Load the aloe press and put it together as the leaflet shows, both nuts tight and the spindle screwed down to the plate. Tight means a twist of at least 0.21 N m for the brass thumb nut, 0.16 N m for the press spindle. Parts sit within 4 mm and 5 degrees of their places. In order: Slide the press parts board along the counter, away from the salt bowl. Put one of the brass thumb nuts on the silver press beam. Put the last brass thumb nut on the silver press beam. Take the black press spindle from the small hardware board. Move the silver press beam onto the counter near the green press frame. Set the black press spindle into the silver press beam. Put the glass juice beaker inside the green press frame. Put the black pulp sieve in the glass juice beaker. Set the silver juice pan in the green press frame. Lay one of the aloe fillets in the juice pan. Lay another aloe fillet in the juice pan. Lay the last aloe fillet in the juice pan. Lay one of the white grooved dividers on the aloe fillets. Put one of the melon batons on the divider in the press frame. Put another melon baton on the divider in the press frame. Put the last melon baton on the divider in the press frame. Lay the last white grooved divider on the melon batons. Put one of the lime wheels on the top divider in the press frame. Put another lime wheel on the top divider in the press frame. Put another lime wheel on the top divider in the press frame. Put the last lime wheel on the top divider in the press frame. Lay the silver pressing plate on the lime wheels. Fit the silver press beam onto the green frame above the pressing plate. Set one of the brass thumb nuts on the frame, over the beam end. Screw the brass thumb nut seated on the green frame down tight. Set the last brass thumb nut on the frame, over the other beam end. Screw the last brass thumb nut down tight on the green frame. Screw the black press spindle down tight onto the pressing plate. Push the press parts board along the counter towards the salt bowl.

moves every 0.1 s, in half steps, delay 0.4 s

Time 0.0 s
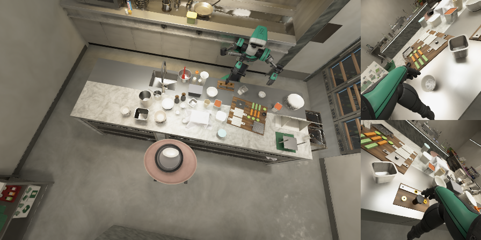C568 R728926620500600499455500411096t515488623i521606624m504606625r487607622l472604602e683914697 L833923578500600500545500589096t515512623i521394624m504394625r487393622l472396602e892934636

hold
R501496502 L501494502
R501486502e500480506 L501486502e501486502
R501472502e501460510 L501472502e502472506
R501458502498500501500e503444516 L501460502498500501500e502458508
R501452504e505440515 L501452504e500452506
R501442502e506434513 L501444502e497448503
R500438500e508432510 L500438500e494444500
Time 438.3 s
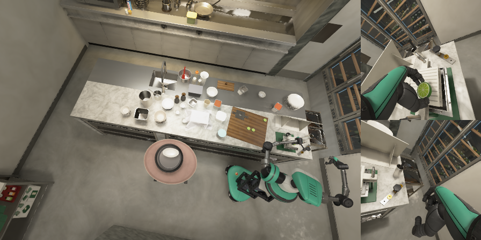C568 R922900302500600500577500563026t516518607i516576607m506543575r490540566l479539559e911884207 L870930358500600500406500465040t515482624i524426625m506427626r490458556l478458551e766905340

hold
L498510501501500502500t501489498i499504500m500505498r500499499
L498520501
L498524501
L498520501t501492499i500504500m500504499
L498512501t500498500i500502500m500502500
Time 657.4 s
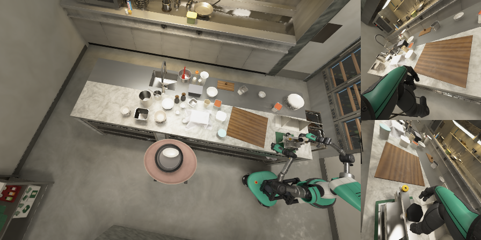C568 R878906364500600500437500578070t515504625i524589626m506589626r490540566l479539560e964886307 L777897333500600500550500414027t516482606i517424607m506457574r490460566l479461559e753876239

R500488500
hold
hold
hold
Lt505498501i499497502m500500501
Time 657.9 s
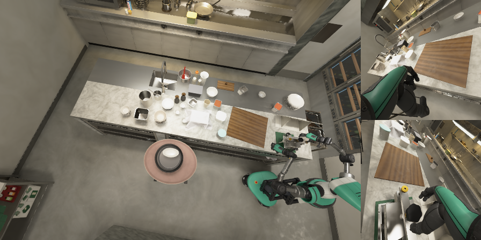C568 R878905364500600500437500578070t515504625i524589626m506589626r490540566l479539560e964885307 L777897333500600500550500414027t516482606i517424607m506457574r490460566l479461559e753876239

Lt523487504i499481507m499501515r500501505l500500502
Lt543467498i502461506m497471545r498491535l500501514
Lt546449484i508445492m497419543r494449554l493478540
Lt527440471i508457485m499399512r493405530l482435536
Lt497445467i508478487m501427485r495413498l481423511
Lt490467478i505491492l488442485
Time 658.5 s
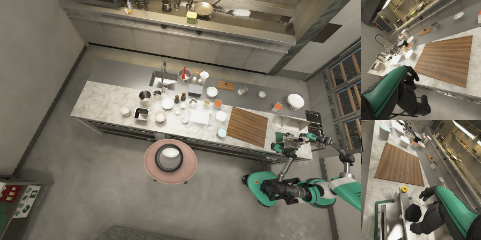C568 R878905364500600500437500578070t515504625i524589626m506589626r490540566l479539560e964885307 L777897333500600500550500414026t524478609i515418611m506458579r490460567l479461560e753876239

Lt495489492i501500500m500495495l497477486
Lt497507506i494521517m499521512r500506504l499495495
Lt491522514i491554529m499568515r502543516l502521513
Lt479534513i493582521m501595481r505586497l510559512
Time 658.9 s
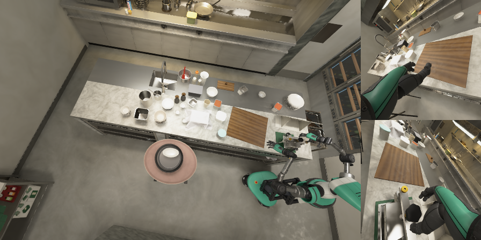C568 R878905364500600500437500578070t515504625i524589626m506589626r490540566l479539560e964885307 L777897333500600500550500414037t571412583i524361602m504359613r483374613l462403602e753876239

Lt468542501i497565507m503573454r506582460l517575481
Lt471534494i500534498m502531454r505547451l513554458
Lt482521493r502512470l510519463
Lt492508497i500503499
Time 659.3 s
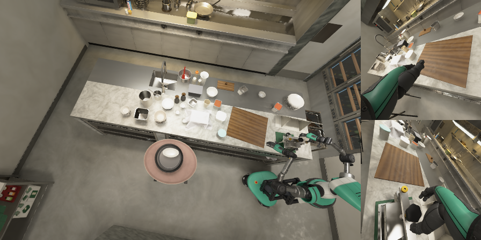C568 R878905364500600500437500578070t515504625i524589626m506589626r490540566l479539560e964885307 L777897333500600500550500414019t562404580i522372612m504368618r483368609l459381590e753876239

Lt497503497r500500494l501500495
Rt504502500i500503499m500501500 Lt497502498
Rt531520499i501515497m500510500r500499504l500500501
Rt552545486i502533488m500532497r498509534l500500514 Lt499500498
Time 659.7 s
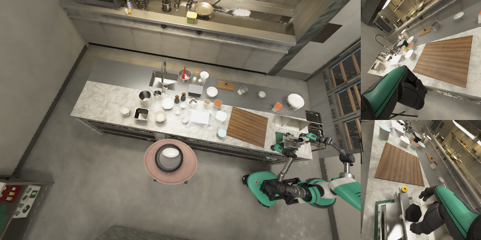C568 R878905364500600500437500578070t515504625i524589626m506589626r490540566l479539560e964885307 L777897333500600500550500414000t529450585i517449626m506456577r490459574l476461568e753876239

Rt549567468i502542479m499551485r494550554l493522540 Lt499499499
Rt516574455i502535478m498544482r493594531l481565536
Rt487557462m498525485r494593494l479576511
Rt479530481i501509492m499510491l488557485
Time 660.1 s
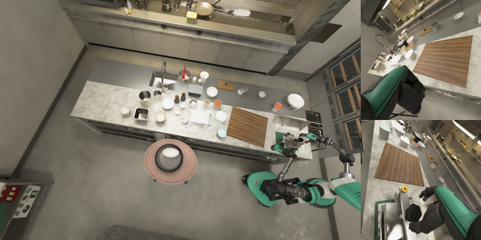C568 R878905364500600500437500578069t526509625i524594625m506592626r490539567l479539560e964885307 L777897333500600500550500414000t522456581i517453624m506456574r490460566l478462559e753876239

Rt490508497i499500500m500503497l498522486
Rt497494506i493478518m499481512r501494504
Rt495480512i490445529m499433517r503455521l503480512
Rt483467510i493421522m501403484r506412504l510442512
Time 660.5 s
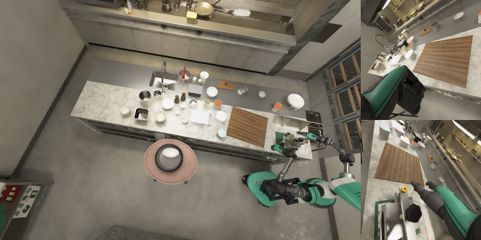C568 R878905364500600500437500578035t570593580i527640601m504646609r483627612l461597603e964885307 L777897333500600500550500414000t521456581i517453624m506456574r490460566l478462559e753876239

Rt469460501i498432506m503424457r506414464l517425481
Rt467459495m502466458r505448450l513446459
Rt469458495i501482496m501493482l510481466
Rt472459492i499492498m500498493r501498490l503498487
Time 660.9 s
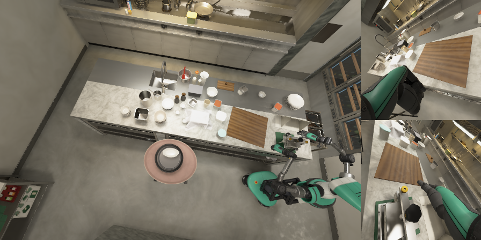C568 R878905364500600500437500578011t560592584i520617619m503620622r483627611l460614593e964885307 L777897333500600500550500414000t521456581i517453624m506456574r490460566l478462559e753876239

Rt472458490m500499498r500500495l501500495
R504494501502502500500t474459491i499493498m500499498r500501496l500500496 L508498503502502500500
R510484502504504503500t475459490i498493498m500500498 L522496514506504503500
R526482503511510506500t488456485 L544492526509506506500
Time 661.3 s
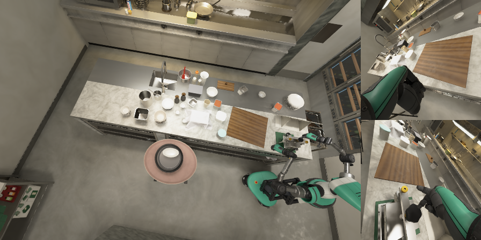C568 R878905364500600500437500578000t552587590i516557627m506544579r490540572l477539565e964885307 L777897333500600500550500414000t521456581i517453624m506456574r490460566l478462559e753876239

R550490505521520510500t490470496i498497499m500501498 L564488538513508506500
R574500507528530515500t496491499e577512455 L582488543515510507500
R588502509533536518500t498496499i498497499e590518441 L596492543517512509500
R586500507535536518500t499498498i498499500e582518437 L603496539519512509500
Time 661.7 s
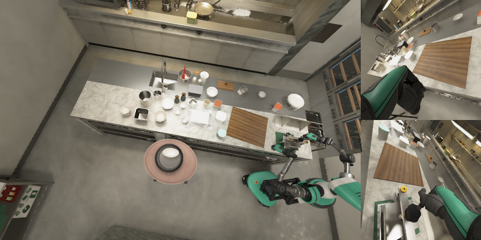C568 R878903364499600501438498579000t536577585i516552626m506543576r490540567l478538560e965885307 L778897334499600502549502413000t521456581i517453624m506456574r490460566l478462559e754876240

R574504505532532516500t498498499i499499499e567522443 L606502535519512507500
R556498506526526513500t497499500e547510453 L604498531519512507500e531474554
R540502505517518509500t499499500 L605502525519512507500
R526500505509512506500 L606504519521512506500
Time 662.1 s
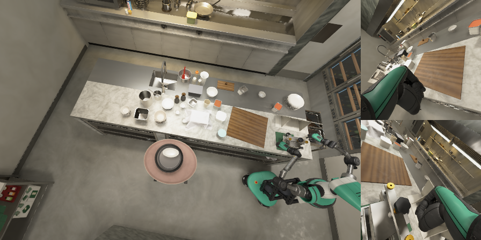C568 R888902366493598517452482586000t527546581i517550625m506544574r490540566l478539560e979887299 L790895341495599510544511411000t521456581i517453624m506456574r490460566l478462559e757872249

L609512513519512505500
R504500501502502500500 L602520508517512505500e539494554
L589530502515510505500e537492545
Ri498502500 L567534498514508502500
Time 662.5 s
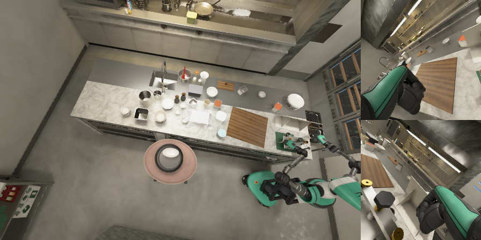C568 R903902368488591540474459587000t524544580i517546624m506544574r490540566l478539560e989889289 L814894349490596525535527410000t521456581i517453624m506456574r490460566l478462559e763868260

L550528495510506502500
L529516497506504501500
L513506498
hold
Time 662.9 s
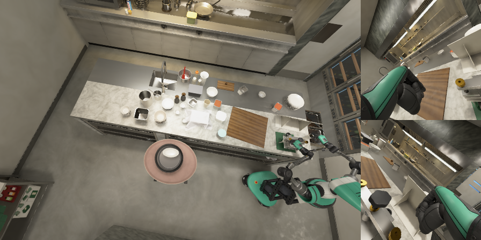C568 R905902369488590542477456587000t524543580i517546624m506544574r490540566l478539560e990890288 L834898352488592537527539412000t521456580i517453624m506456574r490460566l478462559e771866271

L498500500
hold
hold
hold
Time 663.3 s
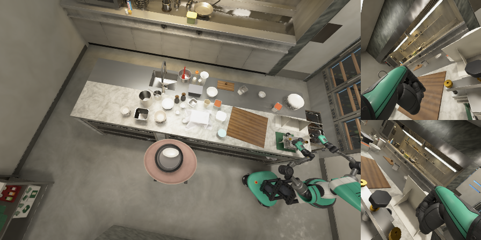C568 R905902369489590542477457587000t524543580i518546624m506544574r490540566l478539560e990890288 L841902352489590542524543413000t521456580i517453624m506456574r490460566l478462559e774867275

B500503499
B501510496
B503521491
B505533486
B507543481
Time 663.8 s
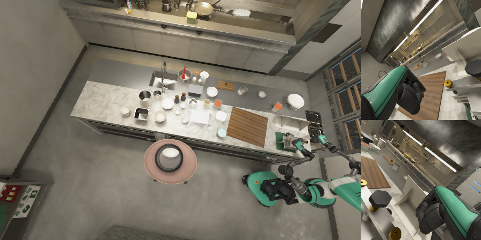C568 R905902369489590542477457587000t524543580i518546624m506544574r490540566l478539560e990890288 L841902352489590542524543413000t521456580i517453624m506456574r490460566l478462559e774867275

B508552477
B509558475
B510562473
B511564472
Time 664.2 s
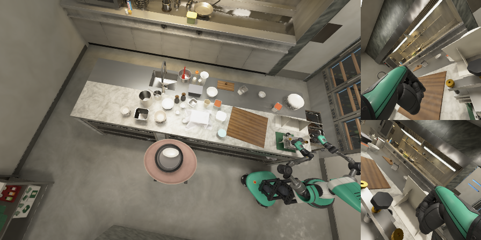C568 R902902368489590542479456588000t524543580i518546624m506544574r490540566l478539560e984890285 L838902352489590542522543413000t521456580i517453624m506456574r490460566l478462559e768867277

B510564471
B509561473
B509556475
B508549479
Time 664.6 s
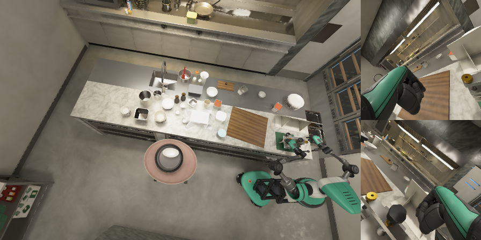C568 R887902367492590543485457589000t524543580i518546624m506544574r490540566l478539560e965890279 L822902356492590543516543411000t521456580i517453624m506456574r490460566l478462559e748867286

B506540483
B504529487
B503518492
B501509496
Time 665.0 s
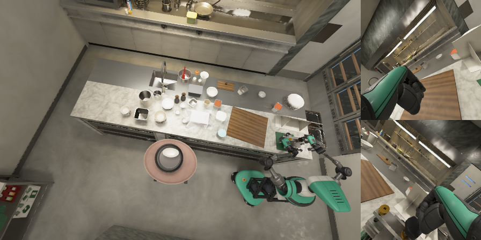C568 R872902368496590543491457590000t524543580i518546624m506544574r490540566l478539560e944890274 L806902361496590543509543410000t521456580i517453624m506456574r490460566l478462559e728867297

B499508497
B499515494
B499525490
B498534486
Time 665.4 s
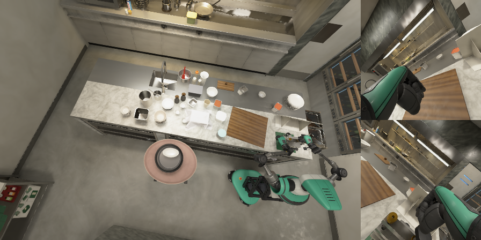C568 R865902368498590543495457590000t524543580i518546624m506544574r490540566l478539560e932890272 L799902364498590543506543410000t521456580i517453624m506456574r490460566l478462559e718867303

B497542482
B498549480
B498553478
B497556476
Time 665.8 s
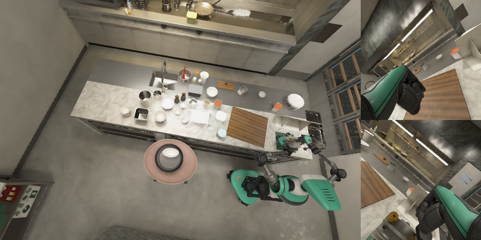C568 R864902367497590544497456590000t524543580i518546624m506544574r490540566l478539560e927890270 L798902364497590543504543410000t521456580i517453624m506456574r490460566l478462559e714867305

B497558475
B498559475
B498557476
B497553478
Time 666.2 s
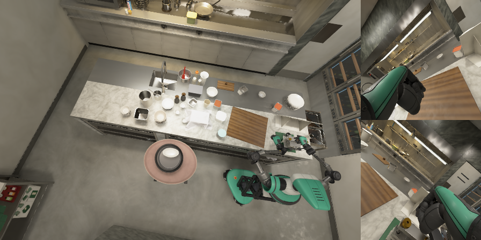C568 R850902365500590543501457590000t524543580i518546624m506544574r490540566l478539560e910890264 L784902366500590543499543410000t521456580i517453624m506456574r490460566l478462559e699867311

B497547480
B498540483
B499533486
B499524491
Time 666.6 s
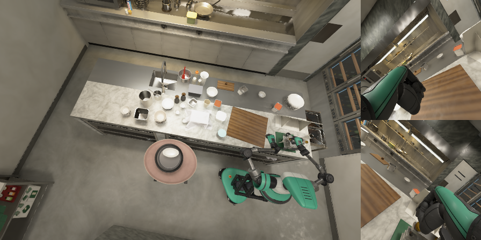C568 R835902363503590543508456590000t524543580i518546624m506544574r490540566l478539560e889890259 L770902369503590543493543410000t521456580i517453624m506456574r490460566l478462559e681867319

B499514494
B499506497
B498507497
B496513494
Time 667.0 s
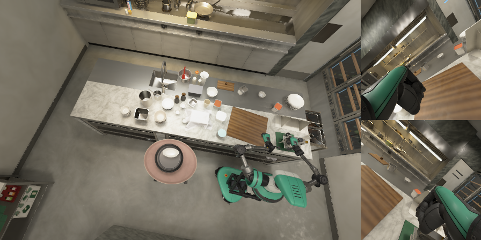C568 R824902363506590543512457589000t524543580i518546624m506544574r490540566l478539560e873890255 L759902371506590543489543411000t521456580i517453624m506456574r490460566l478462559e668867326

B494522490
B492530486
B491538483
B489543480
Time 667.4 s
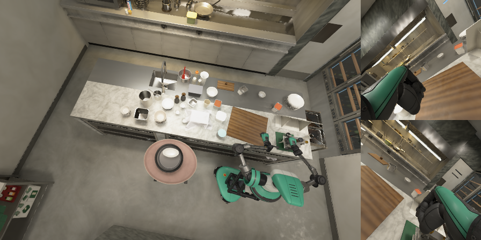C568 R822902363506590543513457589000t524543580i518546624m506544574r490540566l478539560e869890255 L757902372506590543487543411000t521456580i517453624m506456574r490460566l478462559e665867328

B488548479
B487551477
B488553476
B487553475
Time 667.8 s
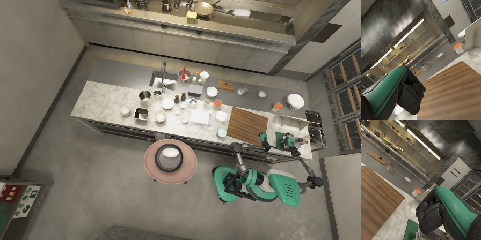C568 R815902360507590543516457589000t524543580i518546624m506544574r490540566l478539560e857890250 L750902372507590543484543411000t521456580i517453624m506456574r490460566l478462559e657867331

B487553476
B487550477
B489546479
B490541481
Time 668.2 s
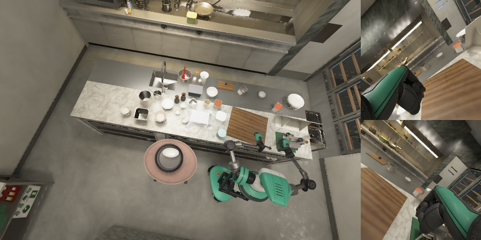C568 R802902356510590542522457587000t524543580i518546624m506544574r490540566l478539560e837890244 L738902372510590542479543412000t521456580i517453624m506456574r490460566l478462559e642867338

B491536484
B492528487
B495520491
B497511495
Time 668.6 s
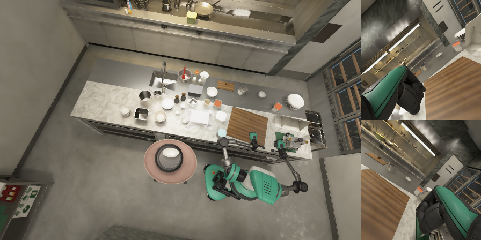C568 R789902354513590542527457586000t524543580i518546624m506544574r490540566l478539560e816890239 L726902373513590541474543414000t521456580i517453624m506456574r490460566l478462559e627867345

hold
hold
hold
hold
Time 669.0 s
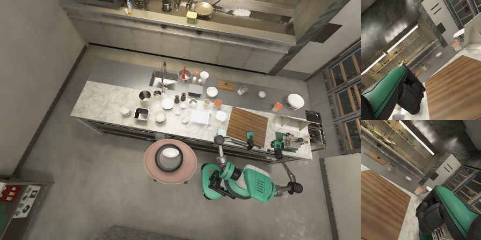C568 R779902352515590541531457585000t524543580i518546624m506544574r490540566l478539560e804890237 L717902375515590541470543415000t521456580i517453624m506456574r490460566l478462559e619867350

hold
hold
hold
hold
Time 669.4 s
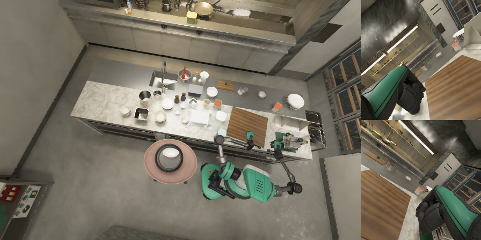C568 R780902352515590541531457585000t524543580i518546624m506544574r490540566l478539560e802890237 L717902374515590541469543415000t521456580i517453624m506456574r490460566l478462559e618867350

R502500499
hold
R500500500 L500500500
R505512497 L505512497
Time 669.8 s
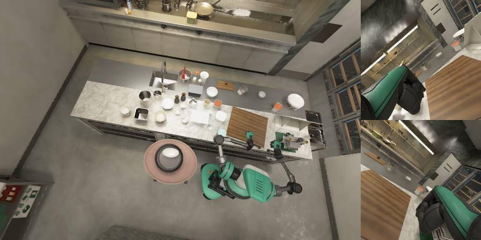C568 R779902352515590541531457585000t524543580i518546624m506544574r490540566l478539560e802890237 L717902374515590541470543415000t521456580i517453624m506456574r490460566l478462559e618867350

R514530496 L513530494
R514556496 L515556493
R508578498 L509578496
R502592499 L502592499e509534509
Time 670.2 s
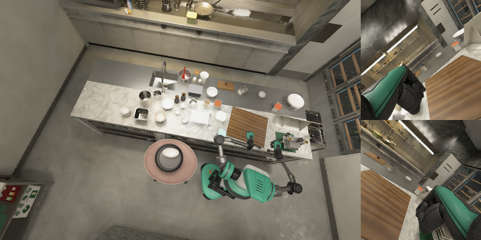C568 R779902352515590541531457585000t524543580i518546624m506544574r490540566l478539560e802890237 L717902374515590541470543415000t521456580i517453624m506456574r490460566l478462559e618867350

R500596500 L498596501e512534508
R497594499 L498594501e510538508
R499596498e498516496 L499596498e512542508
R499594498e495528498 L499594498e514542507
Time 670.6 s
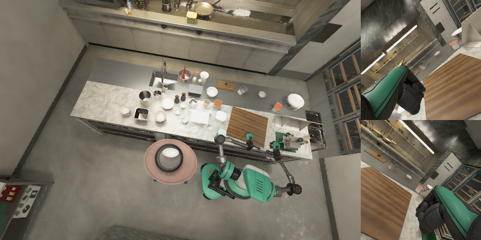C568 R781912351515590541531457585000t524543580i518546624m506544574r490540566l478539560e803893234 L719912373514590541470543415000t521456580i517453624m506456574r490460566l478462559e621871352

R502594499e493536499 L499596498e516542506
R497596499e492540502 L500594500e517544503
R500596500 L499596498e519546502
R498592501 L499592498e518546501
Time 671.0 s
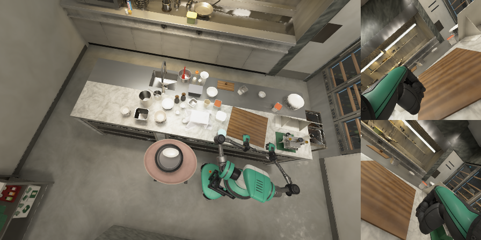C568 R781931351515590541531457585000t524543580i518546624m506544574r490540566l478539560e802898232 L719931374514590541470543415000t521456580i517453624m506456574r490460566l478462559e624879353

R500586500 L499586498e517544499
R499568498 L500570500e519534498
R499550498 L500550500
R502526499 L499526498
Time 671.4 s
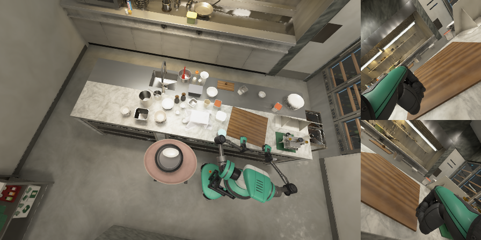C568 R781951351515590541531457585000t524543580i518546624m506544574r490540566l478539560e801905233 L719951374514590541470543415000t521456580i517453624m506456574r490460566l478462559e627888354

R500510500 L499508498
hold
hold
L500500500500502500500
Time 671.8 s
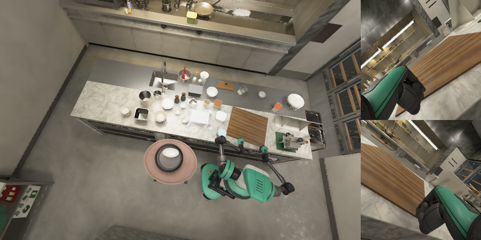C568 R781965351515590541531457585000t524543580i518546624m506544574r490540566l478539560e799911234 L719965374514590541470543415000t521456580i517453624m506456574r490460566l478462559e631895354

hold
hold
hold
R501512502500498500500 L501512502
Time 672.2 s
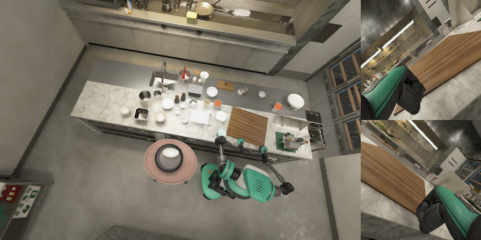C568 R781966351515590541531457585000t524543580i518546624m506544574r490540566l478539560e798912234 L719966374514590541470543415000t521456580i517453624m506456574r490460566l478462559e631896354

R503526505 L503526505
R503536507 L503536505
R503534507 L502534504
R502530504 L501530502e510512498
R500524500499500498500 L498522501502498499500e508508498
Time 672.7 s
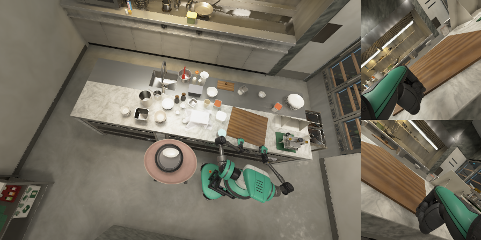C568 R781967352515590541531456585000t524543580i518546624m506544574r490540566l478539560e798912234 L719967374515590541469543415000t521456580i517453624m506456574r490460566l478462559e631896354

R499514498 L499512498
L499506498
hold
hold
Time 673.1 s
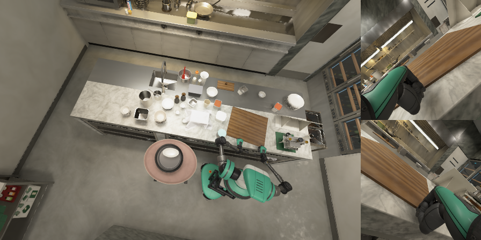C568 R782975353514590541530457585000t524543580i518546624m506544574r490540566l478539560e797915236 L720975375514590541469543415000t521456580i517453624m506456574r490460566l478462559e633900353

R500500500
hold
R500502500 L500500500
hold
R500502504 L502502504
R501500511 L502502510
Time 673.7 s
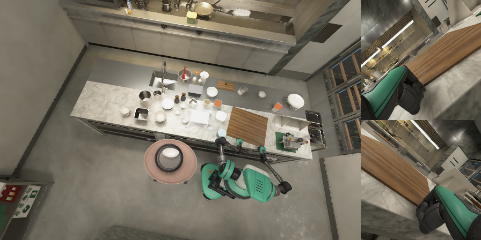C568 R782976353515590541530457585000t524543580i518546624m506544574r490540566l478539560e797916236 L719976375514590541470544415000t521456580i517453624m506456574r490460566l478462559e634901353

R503500516 L503502516
R504500518 L502500519
R505502520 L503500521
R503502525 L505500524
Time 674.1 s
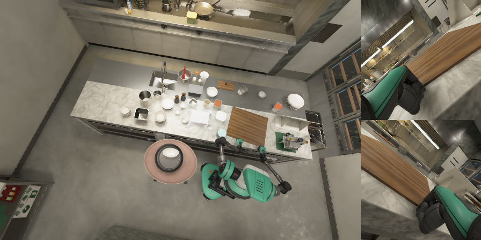C568 R782976353515590541530457585000t524543580i518546624m506544574r490540566l478539560e796916236 L720976375514590541470544415000t521456580i517453624m506456574r490460566l478462559e634901353

R508502536i498502501 L506502537i500498501
R509502549i498503501 L509502549
R510502555 L509504558
R512502558i498507502 L511504561i499494502
